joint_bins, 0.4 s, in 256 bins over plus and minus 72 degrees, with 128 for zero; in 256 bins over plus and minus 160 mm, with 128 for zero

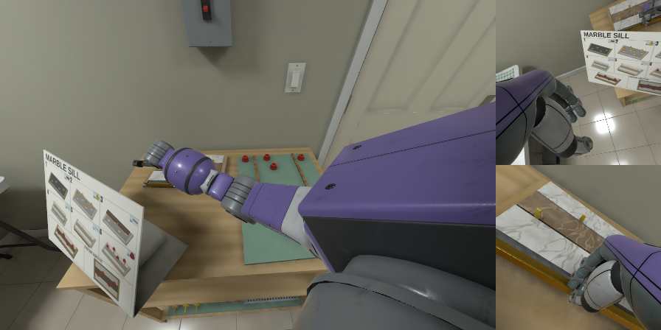R joints 67 12 -24 59 -1 -85 64, 636 -235 37, -7 12 -99, 63 -77 -13, 0, tips 15 41 124, 24 53 125, 6 53 125, -10 43 55. L joints 137 20 -60 21 68 -116 -28, 559 292 503, -37 21 -91, -79 44 42, 30, tips 15 -24 125, 23 -69 125, 6 -69 125, -10 -40 66. Torso joints 471. Base. Head -49 41. Camera 122 -63 548, 50 -56 -66, -75 -66 0

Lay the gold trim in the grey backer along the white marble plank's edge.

127 128 125 128 123 132 131 1 128 128 128 128 128 128 128 128 128 128 128 128 128 127 128 127 128 128 127 79 128 128 128 128 128 128 128 128 128 128 128 128 128 128 128 128 128 128
